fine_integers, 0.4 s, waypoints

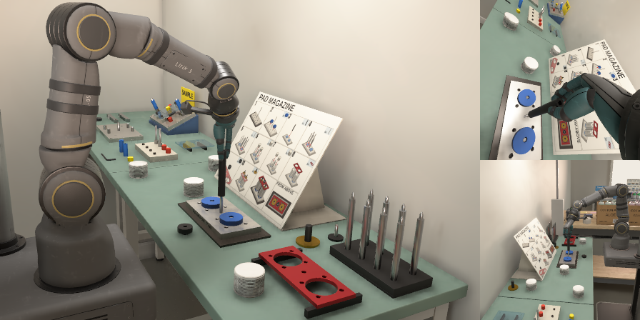R 431 180 1020, -1 -1 -100, 61 79 -1, 10, tips 14 25 104, 20 48 105, 6 48 105. Base. Camera -48 -817 1340, 45 85 -29, 89 -46 3
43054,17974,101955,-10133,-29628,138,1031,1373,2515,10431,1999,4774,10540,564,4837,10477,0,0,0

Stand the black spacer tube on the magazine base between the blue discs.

43044,17943,97336,-10156,-29650,145,0,1390,3406,10199,1924,4294,10375,550,4544,10355,9,-11,1
